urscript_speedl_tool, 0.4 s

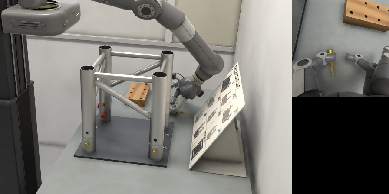R 144 757 1602, -53 82 22, 11 -19 98, 25, tips 0 -24 155, 30 124 158, 0 24 160, -30 125 157. Base. Camera 775, 2 41 91, 100 -4 0

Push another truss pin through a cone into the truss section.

speedl(in_tool([0.000, 0.000, 0.000, 0.00, 0.00, 0.00]), a=5)
rq_move(194)
set_thumb([0.000, -0.006, 0.004])
set_index([0.000, 0.000, 0.000])
set_middle([0.000, 0.000, 0.000])
set_ring([0.000, 0.000, 0.000])
set_base([0.000, 0.000, 0.000])
